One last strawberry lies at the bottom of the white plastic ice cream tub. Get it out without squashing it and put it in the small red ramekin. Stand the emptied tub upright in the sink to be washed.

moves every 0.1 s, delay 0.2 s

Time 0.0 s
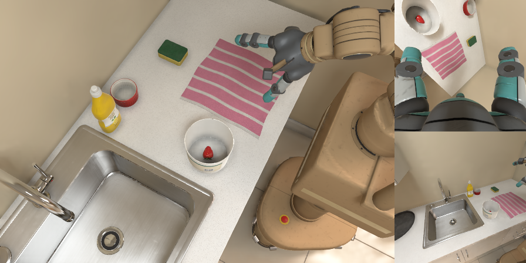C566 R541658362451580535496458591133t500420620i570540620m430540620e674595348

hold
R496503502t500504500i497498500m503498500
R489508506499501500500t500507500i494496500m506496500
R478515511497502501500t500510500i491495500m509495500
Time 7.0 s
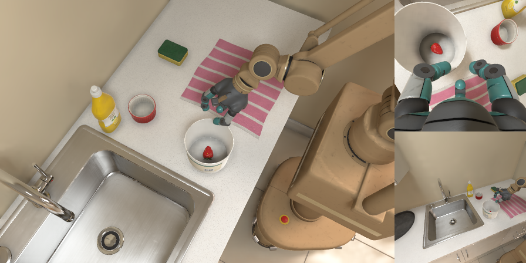C566 R514725364447583480476508597036t500472620i524514620m475514620e601605356

R485523494t500505500i495497501m504498500
R488519495t500505500i495497502m504498500
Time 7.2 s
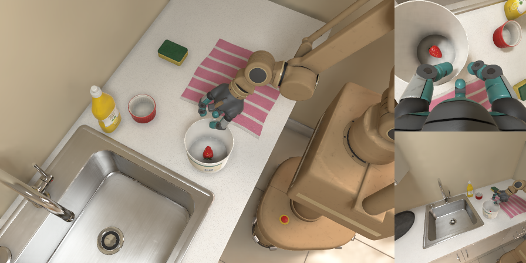C566 R511730363447582480475508597030t500475620i521512620m477513620e594608357

R494511497t500505500i494497503m505497500
Rt500505500i493496500m506497503
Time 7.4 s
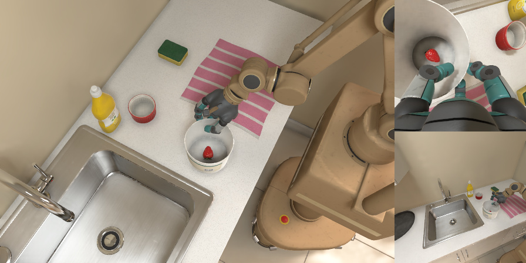C566 R508734362447582480475508597025t500478620i519511621m479512620e588611358

Rt500505500m506497503
Rt500505500i494496497m507496500
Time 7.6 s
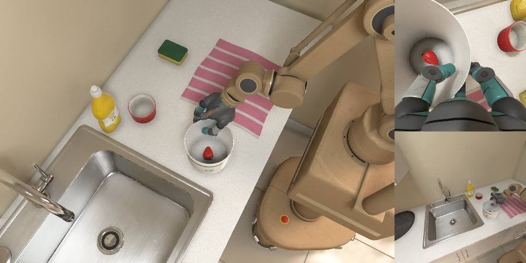C566 R507736361447582480475508597021t500480620i518510624m481511621e587611358

Rt500505500
Rt500506500i498499499m506497497
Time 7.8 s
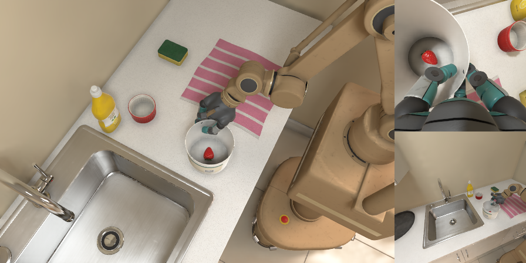C566 R508735362447582480475508597013t500483620i512507621m483510624e587611358

Rt500500499i501501501
Rm502499499
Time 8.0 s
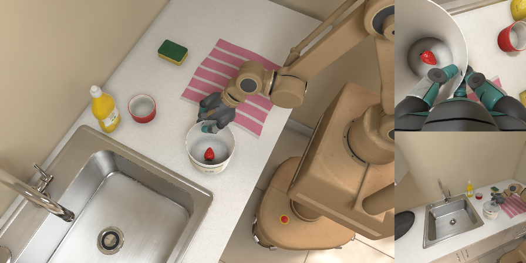C566 R508735361447582480475508597006t500485621i511506621m489506621e587611358

Rt500508496i493496496m505497497
Rt500518489i481489484m517490486
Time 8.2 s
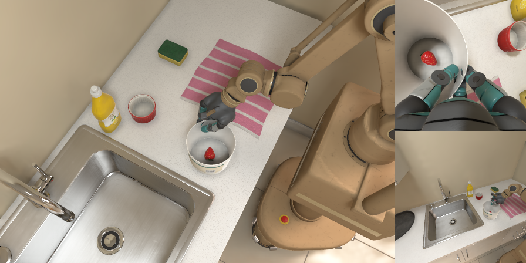C566 R508735362447582480475508597006t500484621i511507621m490506620e587611358

Rt500525481i472484469m525485472
Rt500526477i472484466m527484467
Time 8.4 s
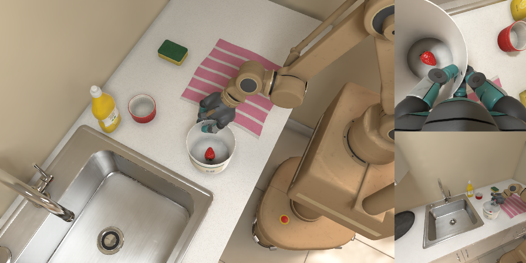C566 R508736362447582480475508597002t500487620i509505620m492505619e587611358

Ri474485468m526485468
Rt500525478i475485469m526485467
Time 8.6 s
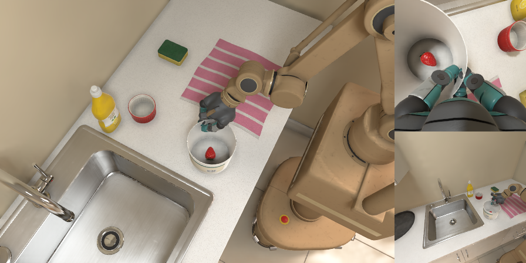C566 R508735362447582480475508597000t500487620i507504618m493504619e587611358

Ri475485469
R500499500
R500493500
R499487500
R498480501
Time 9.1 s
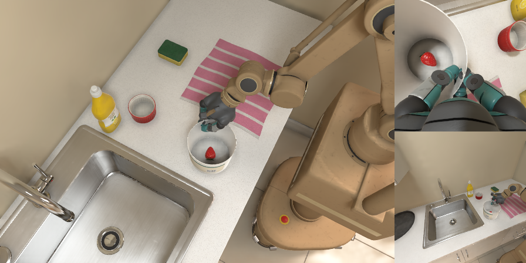C566 R508735362447582480475508597000t500487620i507504618m493504619e587611358

R496477502i474485468
R496479502
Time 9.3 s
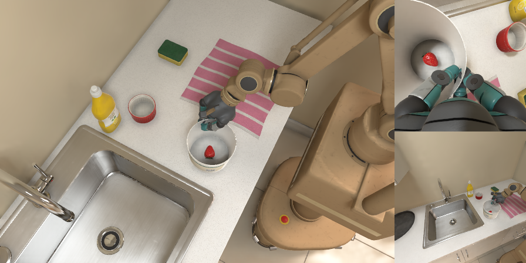C566 R507732362447582480475508597000t500487620i507504618m493504619e592609357

R497484501
R498491501
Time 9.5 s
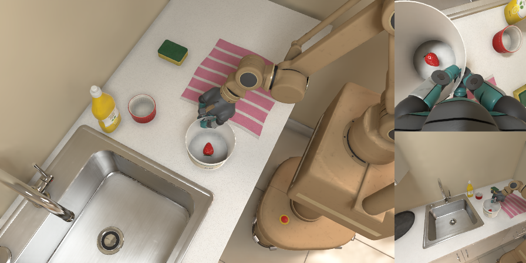C566 R506727362447583480475508597000t500487620i507504618m493504619e596607356

hold
hold
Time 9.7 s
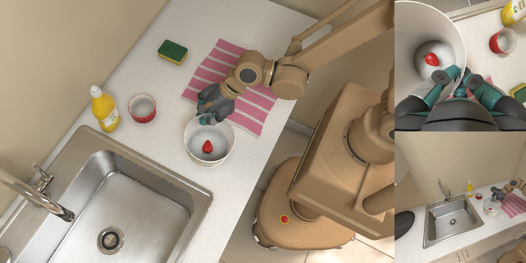C566 R506724362447583480475508597000t500487620i507504618m493504619e598606355

hold
R496495507503502500500
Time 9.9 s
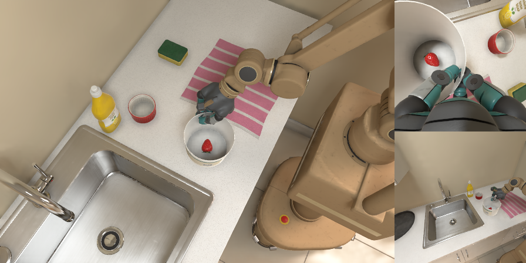C566 R506724362447582480475508597000t500487620i507504618m493504619e598606355

R491490515506504501500
R485484522510506502500i475485468
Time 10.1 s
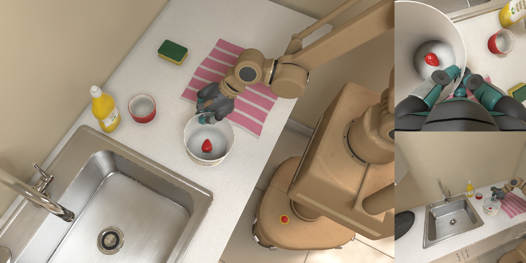C566 R506724363447582480475507597000t500487620i507504618m493504619e598606355

R483481526513508502500
R483480527515510502500
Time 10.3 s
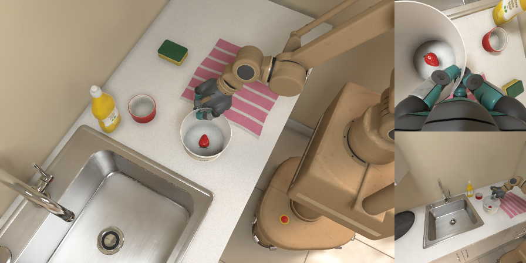C566 R502721368445583489480500598000t500487620i507504618m493504619e600605355

R483481525516511503500
R484482523517511503500
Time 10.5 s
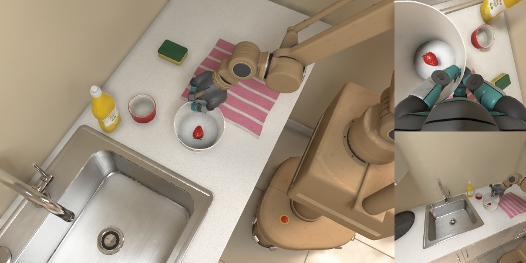C566 R500718372445583497484492598000t500487620i507504618m493504619e601605354

R485483520517511503500
R485484518517511503500
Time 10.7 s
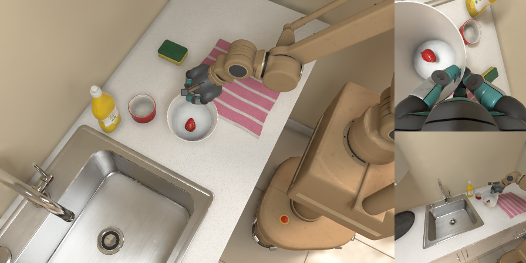C566 R496714377443582511492481598000t500487620i507504618m493504619e602604353

R485485517517510503500
R485486517517510503500
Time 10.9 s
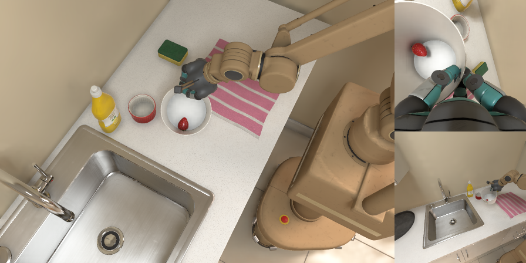C566 R493711381443579525500470595000t500487620i507504618m493504619e602604352

R485487516517511503500
R485488515518511503500
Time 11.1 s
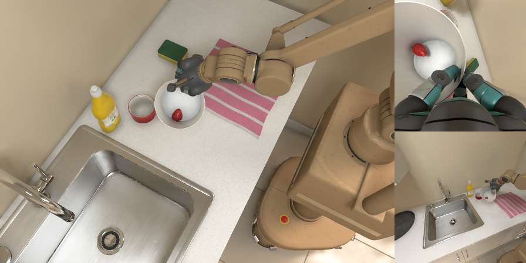C566 R489707386445573540508457590000t500487620i507504618m493504619e599605351

R484489515517511503500
R483490516517510503500
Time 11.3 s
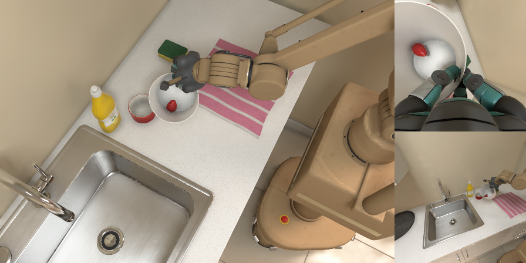C566 R486705389447566553516446583000t500487620i507504618m493504619e595606350

R482491517517510503500
R480493518517511502500
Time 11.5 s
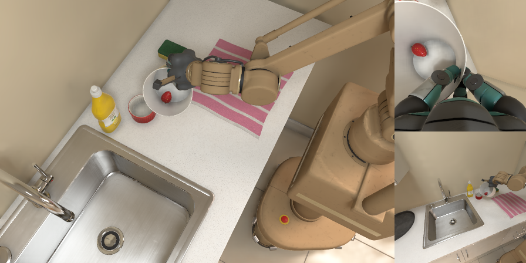C566 R483703392450558564523438575000t500487620i507504618m493504619e591609350

R478494519517511502500
R477496521517510503500
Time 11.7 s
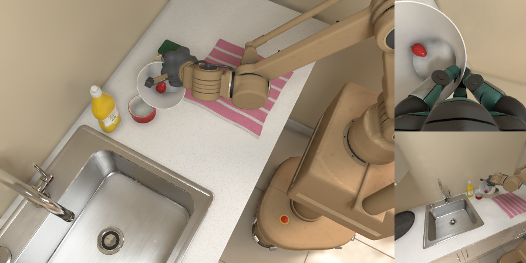C566 R479701396454550574529430565000t500487620i507504618m493504619e585612350

R477500522516509503500
R481505518512508502500
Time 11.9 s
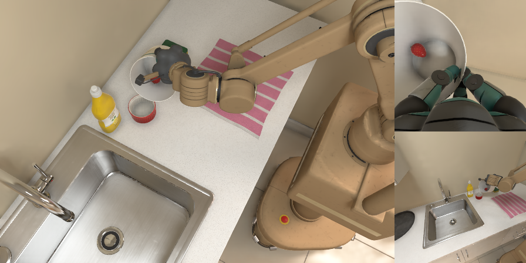C566 R474700400459540582534423555000t500487620i507504618m493504619e578616350

R487509513509506501500
R494507506505503501500
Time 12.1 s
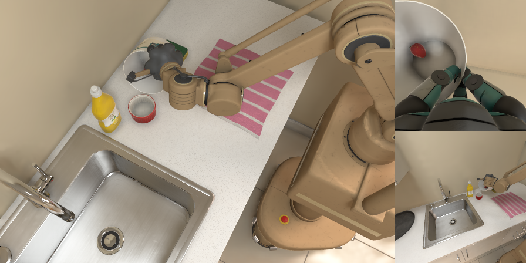C566 R470701405463532587538419545000t500487620i507504618m493504619e571622351

hold
hold
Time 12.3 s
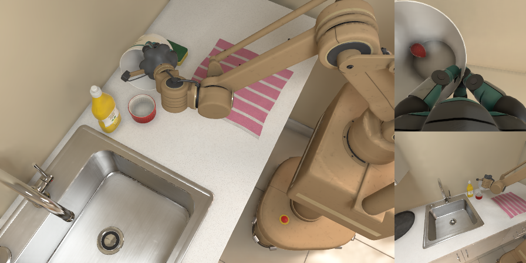C566 R468703406465528589539418541000t500487620i507504618m493504619e569624351

R501499500
hold
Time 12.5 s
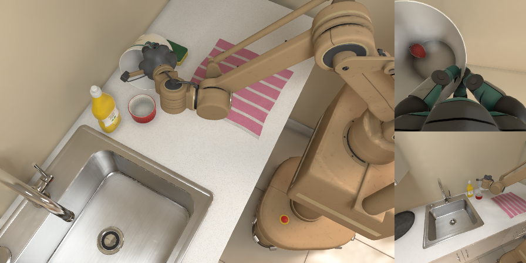C566 R468703406465528590540418541000t500487620i507504618m493504619e567625351

Ri475485468
hold
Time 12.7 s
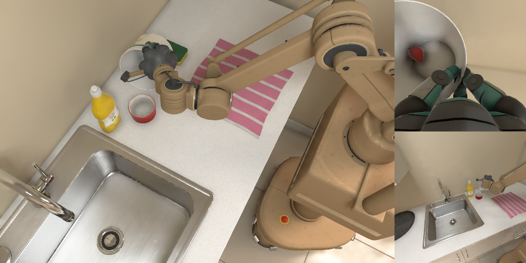C566 R468703406465528590540418541000t500487620i507504618m493504619e568625351

R500499501
hold
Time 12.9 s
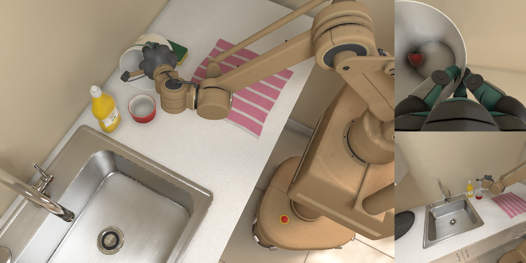C566 R468703406465528590540418541000t500487620i507504618m493504619e568625351

R501499500
hold
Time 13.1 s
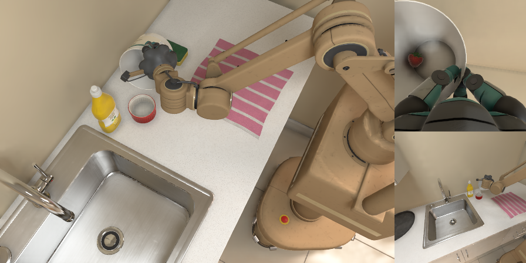C566 R468703407465528590540418541000t500487620i507504618m493504619e568625351

hold
R500499496504501499500
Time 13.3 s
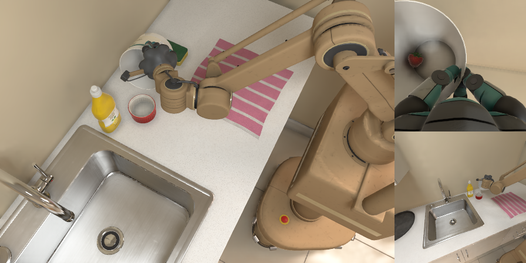C566 R468703406465528590540418541000t500487620i507504618m493504619e568625351

R499499492507501498500
R498502486511502497500
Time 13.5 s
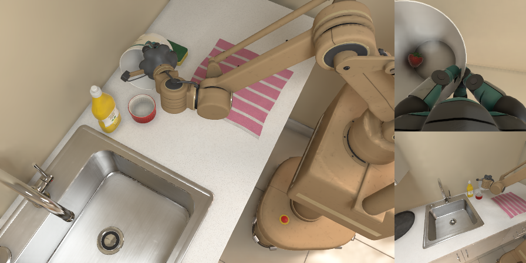C566 R468703406466526590540417539000t500487620i507504618m493504619e567626351

R498507483514503497500
R497512481516503497500
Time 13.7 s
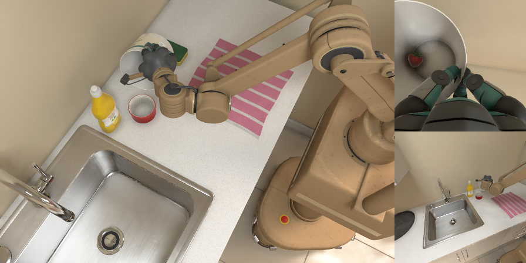C566 R468703404467523592539415535000t500487620i507504618m493504619e566626350

R497515481516503496500
R497514481515503496500
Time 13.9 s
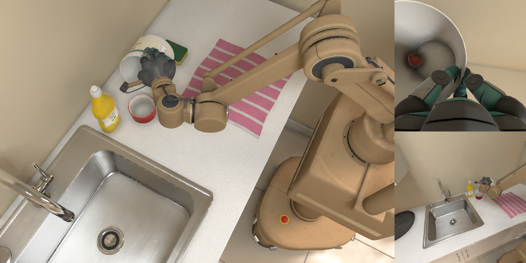C566 R467704401469513594537411525000t500487620i507504618m493504619e563630348

R497512482514503496500
R497507485512503497500
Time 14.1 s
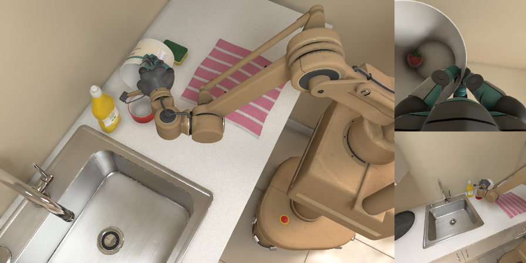C566 R466708396472501596534407512000t500487620i507504618m493504619e556639345

R497503487510503497500
R497500489509502497500
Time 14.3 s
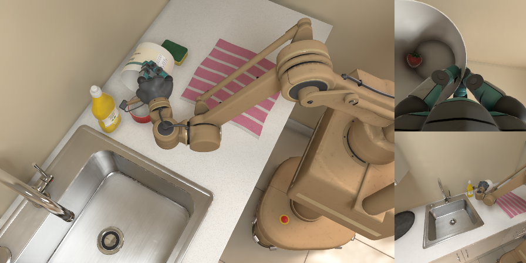C566 R466710392473494596532405503000t500487620i507504618m493504619e553644343

R497500490508502497500
R497499491507502498500
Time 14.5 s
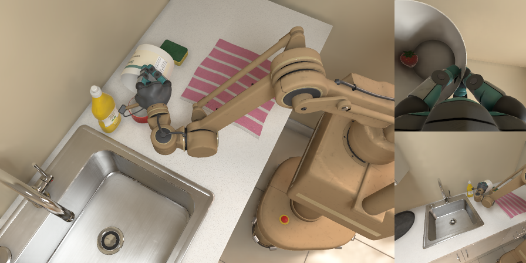C566 R465710390475488596530405496000t500487620i507504618m493504619e551647342

R498499491507502498500
R498499491507501497500
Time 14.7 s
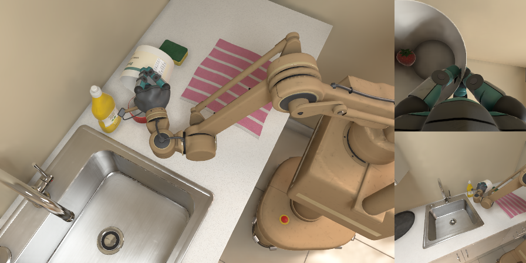C566 R465710389476485596529404492000t500487620i507504618m493504619e550649341

R497500491507501497500
R497500492507501498500
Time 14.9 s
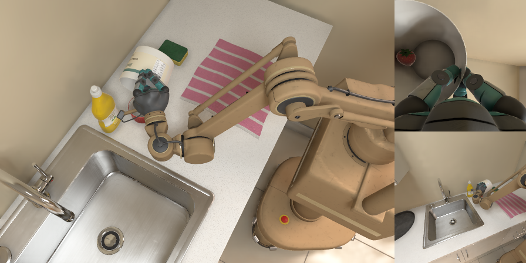C566 R464710387476481595527405487000t500487620i507504618m493504619e549651340

R497501492507502498500
R498501492507502497500
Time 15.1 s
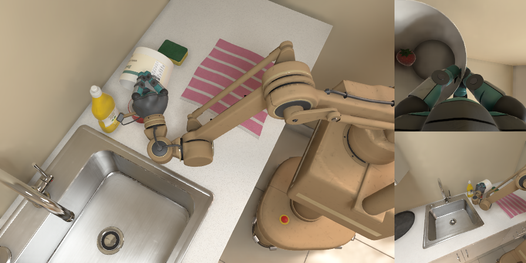C566 R463710384477475594525405481000t500487620i507504618m493504619e548654339

R497501491507502497500
R497501491507501498500i475485468
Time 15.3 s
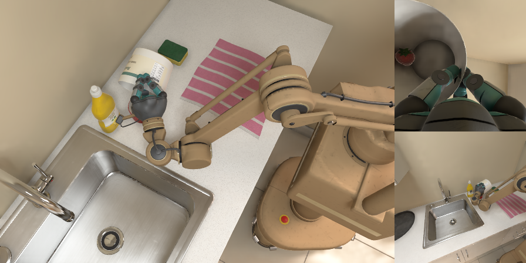C566 R463711383478471593522405476000t500487620i507504618m493504619e547657338

R497501492507501497500
R497501492507501497500
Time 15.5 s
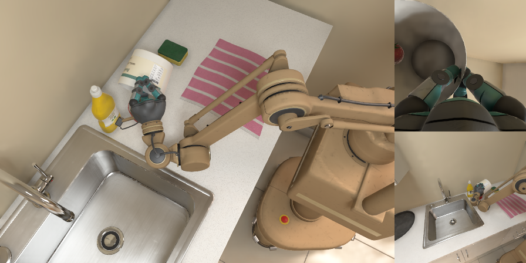C566 R462711381478467592520406472000t500487620i507504618m493504619e546659338

R497501492507502497500
R497502492507502498500
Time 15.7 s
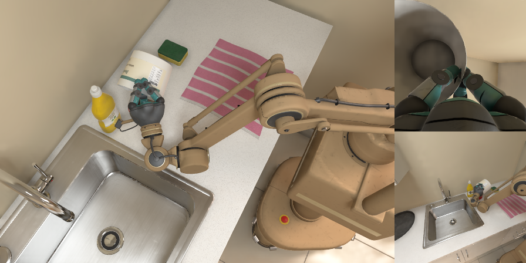C566 R461711379478463590518407467000t500487620i507504618m493504619e545662337

R497502492507501497500
R497502493507501497500
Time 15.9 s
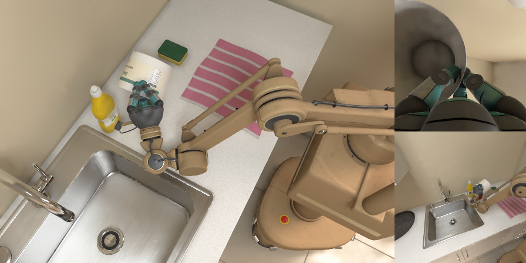C566 R461711378478460589516408463000t500487620i507504618m493504619e545663337

R497502494506501498500
hold
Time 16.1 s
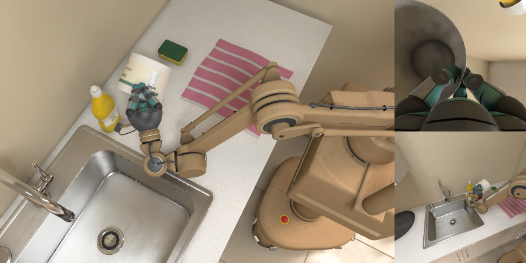C566 R460712376478456587513410458000t500487620i507504618m493504619e544667336

hold
hold
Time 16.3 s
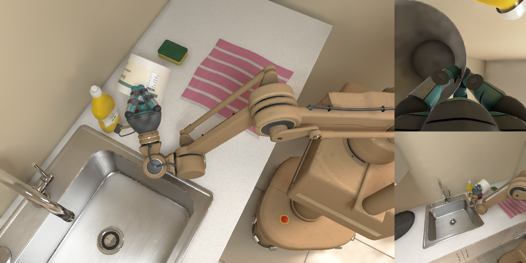C566 R459713375478454586513411455000t500487620i507504618m493504619e543669336

R504491496
R509482490500500499500
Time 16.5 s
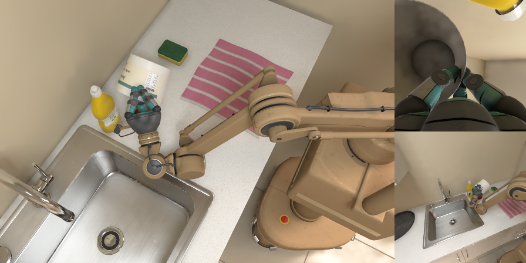C566 R459712375478453586513411455000t500487620i507504618m493504619e543669336

R518477478498500499500
R526478468496499500500
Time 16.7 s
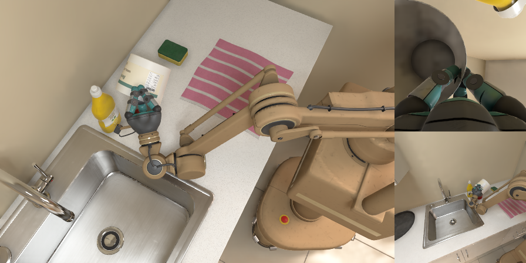C566 R461709373478454586512411455000t500487620i507504618m493504619e544665335

R531479463491497500500
R532480463485496499500
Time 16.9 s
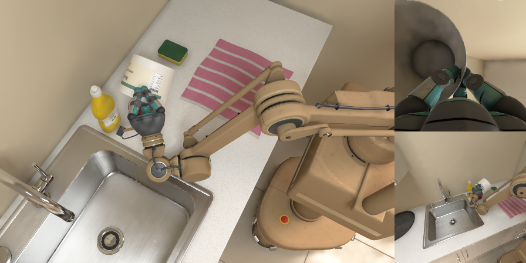C566 R464706369478455587512411457000t500487620i507504618m493504619e546662334

R530483465481496499500
R526487467481496499500
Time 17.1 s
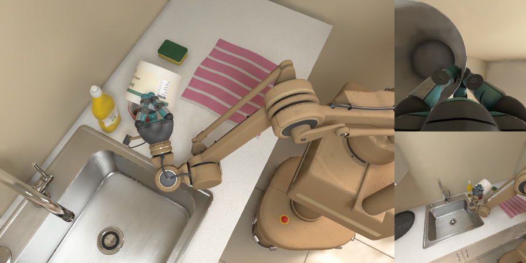C566 R472701360474465590513406467000t500487620i507504618m493504619e553648327

R521490470481495499500
R518492473481495499500
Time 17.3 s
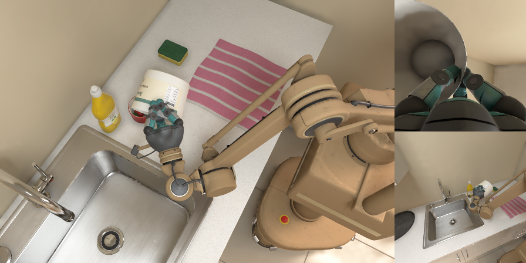C566 R478698353471478593513403481000t500487620i507504618m493504619e559639323

R516493475481495499500
R513495475481495499500
